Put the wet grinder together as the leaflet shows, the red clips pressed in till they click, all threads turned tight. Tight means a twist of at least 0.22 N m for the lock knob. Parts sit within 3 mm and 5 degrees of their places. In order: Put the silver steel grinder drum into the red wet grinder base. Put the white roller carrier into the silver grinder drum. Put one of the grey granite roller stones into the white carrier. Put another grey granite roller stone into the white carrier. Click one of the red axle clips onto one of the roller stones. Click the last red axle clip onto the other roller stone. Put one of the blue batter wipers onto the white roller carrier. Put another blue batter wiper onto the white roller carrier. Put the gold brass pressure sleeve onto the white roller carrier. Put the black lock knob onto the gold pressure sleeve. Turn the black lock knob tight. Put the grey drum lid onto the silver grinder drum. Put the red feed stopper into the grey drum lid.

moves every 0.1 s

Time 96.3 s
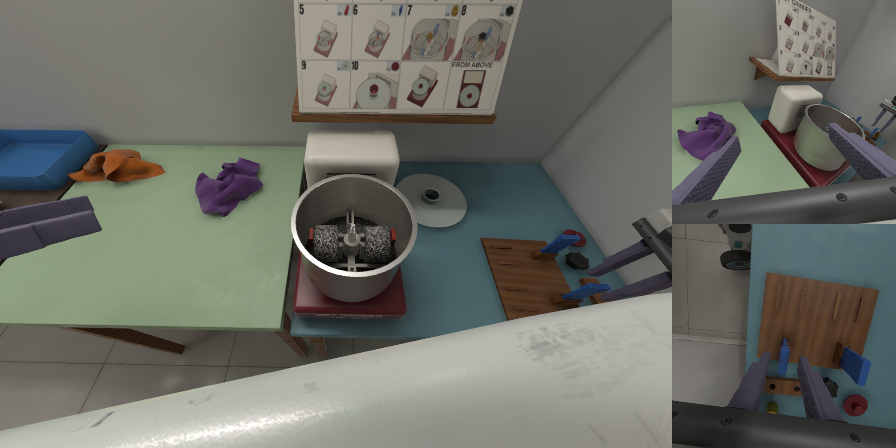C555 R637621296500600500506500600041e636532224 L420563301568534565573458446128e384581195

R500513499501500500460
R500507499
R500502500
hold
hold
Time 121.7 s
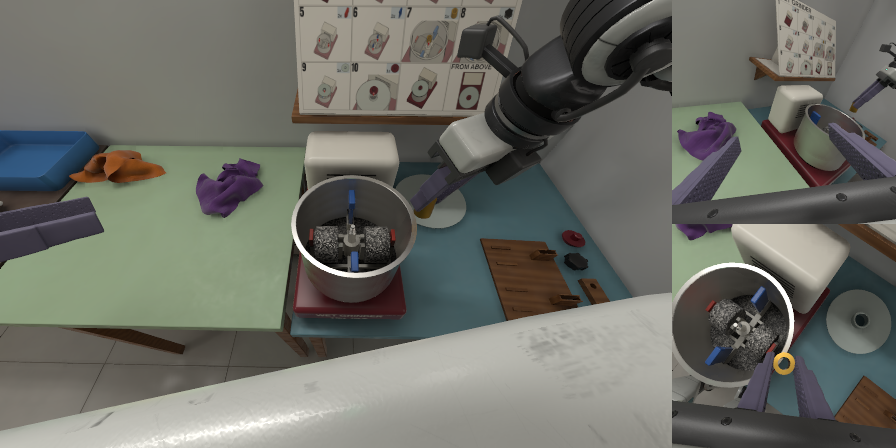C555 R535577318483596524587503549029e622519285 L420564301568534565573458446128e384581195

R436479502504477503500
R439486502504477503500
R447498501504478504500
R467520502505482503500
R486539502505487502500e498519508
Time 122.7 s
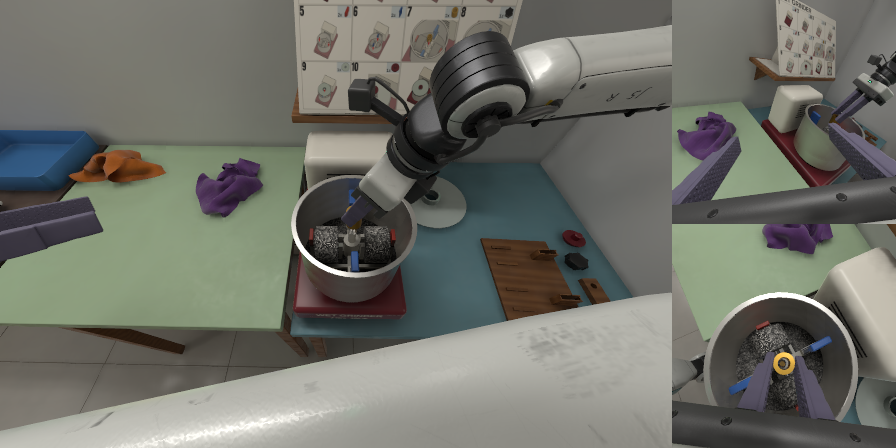C555 R508588318469592522558500581029e604520302 L420564301568534565573458446128e384581195

hold
hold
hold
R499503500501500501500
R499507500502500502500
R499510500
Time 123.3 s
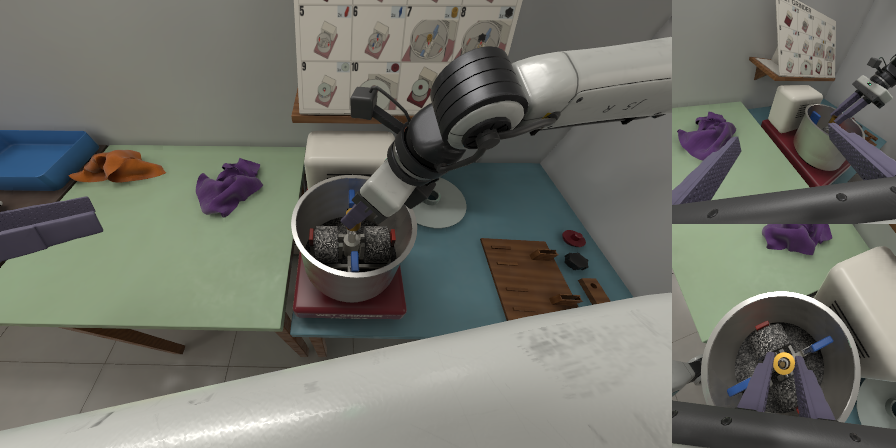C555 R508590318467591524558500581029e605521302 L420564301568534565573458446128e384581195

R500511500
R500513499
R500514500
R500514500
R500514500
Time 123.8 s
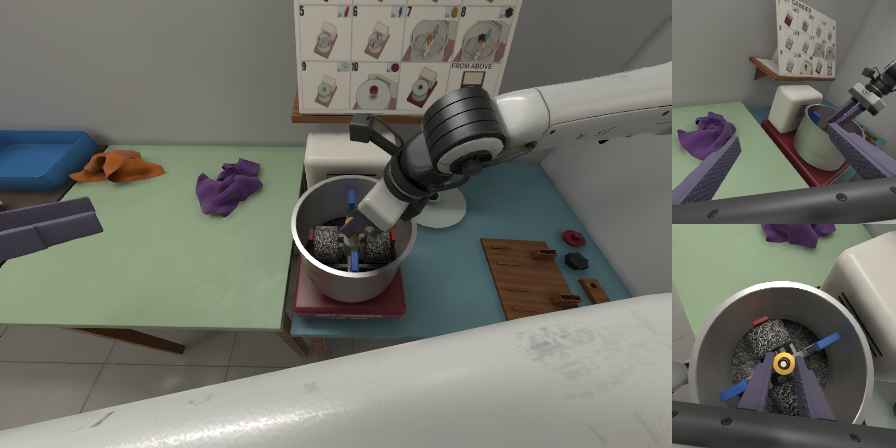C555 R508598318467591524558500581029e605525303 L420564301568534565573458446128e384581195

R500514500
R500513500
R500510500
R500508500
hold
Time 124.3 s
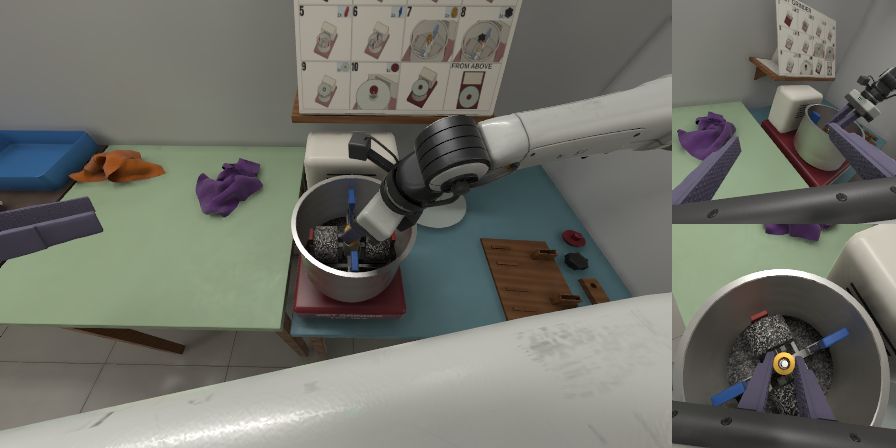C555 R508603318467591524558500581029e604528304 L420564301568534565573458446128e384581195

R500502500
hold
hold
hold
R500500500
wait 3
R500500500500500500511
hold
hold
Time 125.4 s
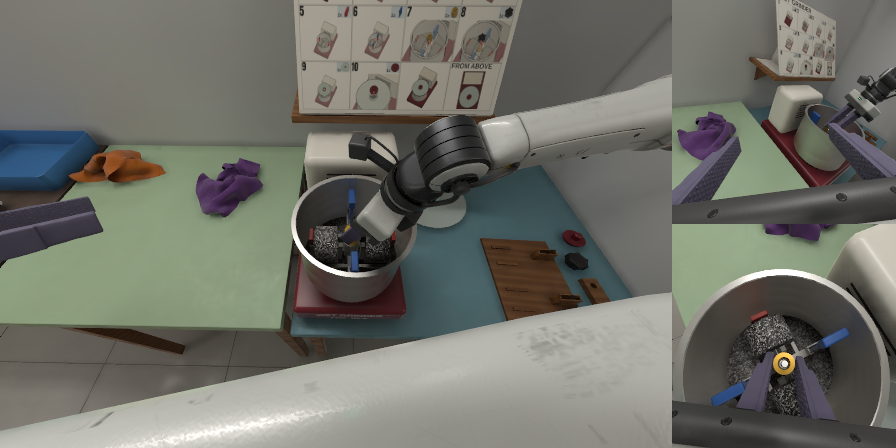C555 R508603318467591524558500581039e604528304 L420564301568534565573458446128e384581195

hold
R500498500
R500491500
R503481499
R509466496499500499500
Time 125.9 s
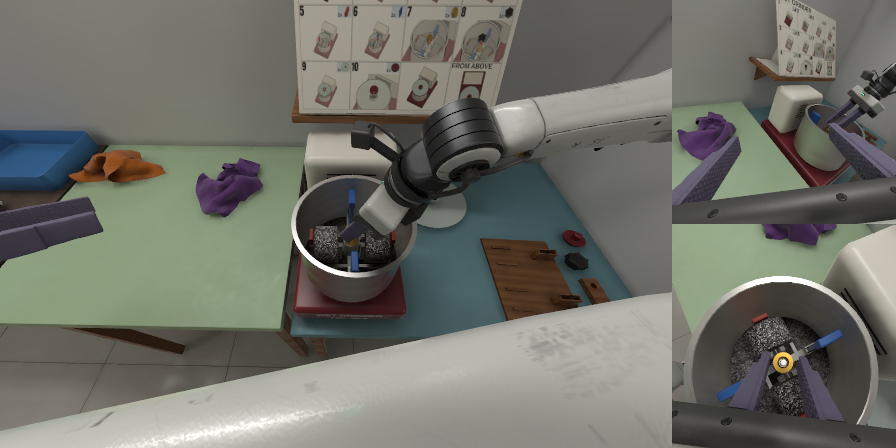C555 R509597318467592524558500581040e605527303 L420564301568534565573458446128e384581195

R518455493
R529452492499499498500
R540460491498498497503
R551483492497498497500e538503458
R559504493497498496505
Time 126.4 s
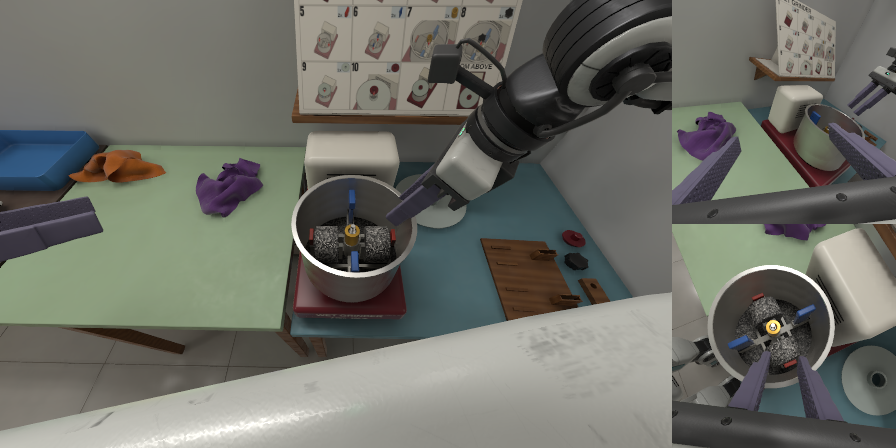C555 R530580313471593520556500583040e621521287 L420564301568534565573458446128e384581195

R563516494497498496500
R563520495497498495503
R562521495498498495500
R562521496498498495500
R563521495497498495500
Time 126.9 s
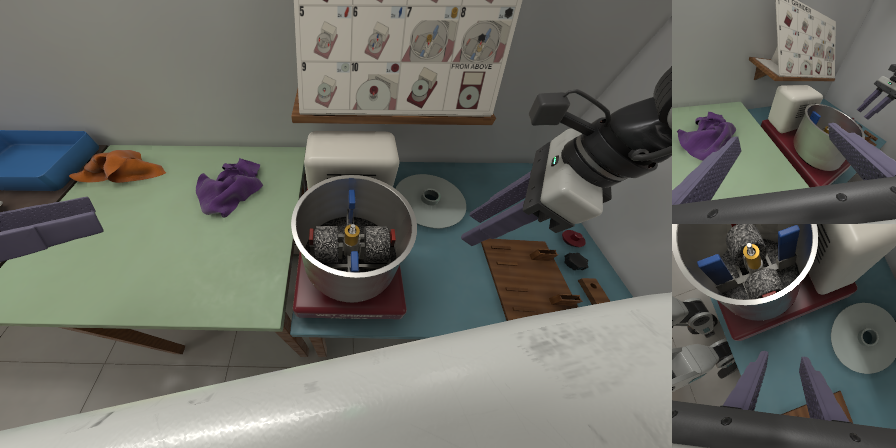C555 R564590311477596515553500585046e636534256 L420564301568534565573458446128e384581195

R562521495497498495505e505517454
R561522496498498496500
R561524497498498496500
R560527496497498495500
R559529497497498494504e499503479
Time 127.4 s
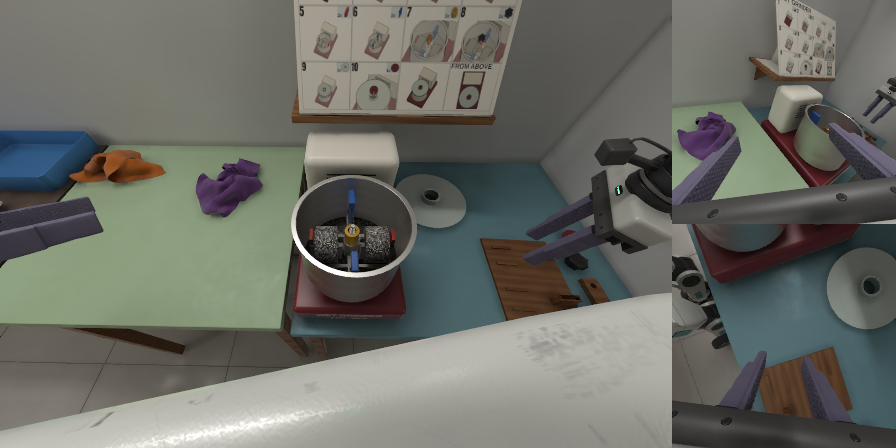C555 R597603308483598509549501587055e637540234 L420564301568534565573458446128e384581195

R558531498498498494500e498504487
R556533498498498494500
R555534498498497494500
R554536499498497494504
R553537500498498494500e501499509
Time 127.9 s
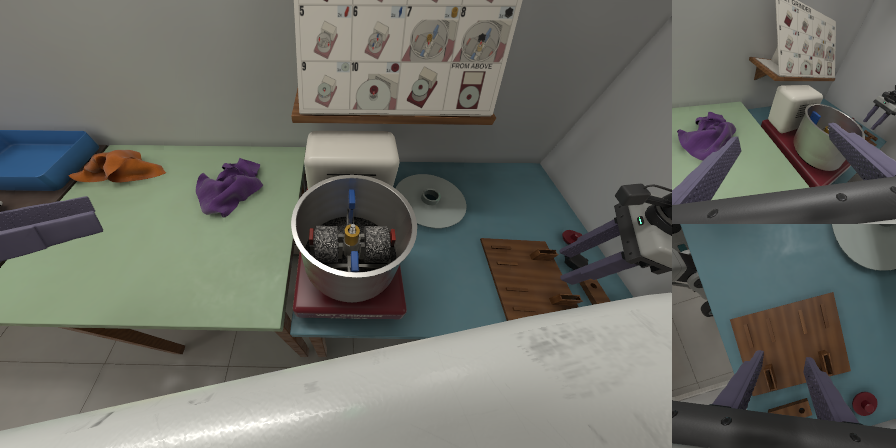C555 R625620307491599504545500589059e637540230 L420564301568534565573458446128e384581195

R552537501498498495500e501502513
R549534507498497495500
R544529513499496495500
R534519518500491496500
R526508522500484497500
